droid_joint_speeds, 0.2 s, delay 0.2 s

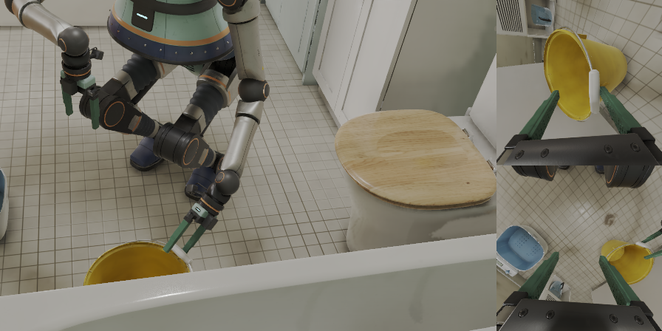R joints 67 8 -78 88 -113 97 -104, 411 16 556, 0 0 -100, 0 100 0, 80. L joints -5 17 9 65 69 -30 25, 450 359 299, 73 -18 -66, -65 14 -75, 80. Torso joints 43. Camera 1255 916 1527, -67 -32 -67, -52 85 11

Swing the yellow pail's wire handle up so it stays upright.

[0.00, 0.00, 0.00, 0.00, 0.00, 0.00, 0.00, 0.00, -0.03, 0.02, 0.05, 0.47, -0.52, -0.26, 0.64, 0.00, 0.000]
